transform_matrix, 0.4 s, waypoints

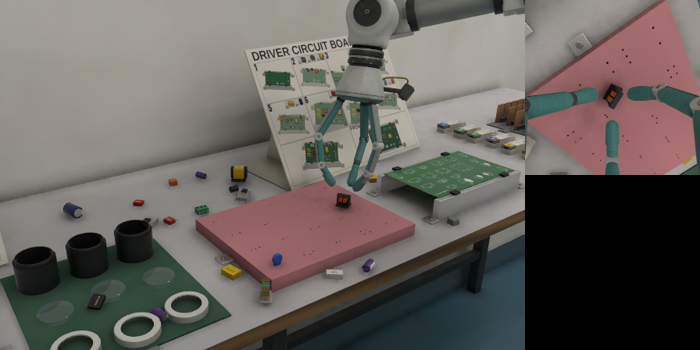R 403 -433 67, 0 26 -96, -2 96 26, 38, tips 0 -25 200, 22 13 200, -22 13 199. Base. Camera 81 426 457, 46 -80 -38, -87 -50 0
matrix: -1.000 -0.024 -0.003 0.403 -0.024 0.964 0.265 -0.433 -0.004 0.265 -0.964 0.067; gripper: 0.038; thumb: 0.000 -0.025 0.200; index: 0.022 0.013 0.200; middle: -0.022 0.013 0.199
base: 0.000 0.000 0.000

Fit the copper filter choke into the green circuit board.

matrix: -1.000 -0.025 -0.002 0.403 -0.024 0.971 0.240 -0.434 -0.004 0.240 -0.971 0.045; gripper: 0.030; thumb: 0.000 -0.020 0.200; index: 0.018 0.011 0.200; middle: -0.018 0.011 0.199
base: 0.000 0.000 0.001
